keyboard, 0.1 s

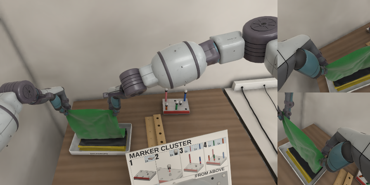R -151 656 613, -17 98 -13, -40 5 92, 0, tips 22 51 151, 31 69 154, 6 67 153. L -369 635 615, 20 98 -1, -3 0 -100, 0, tips 19 -49 153, 29 -63 155, 6 -60 154. Base. Camera 931, -4 66 75, 100 6 0

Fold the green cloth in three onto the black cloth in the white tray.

R> f6 s4 L> f5 s5
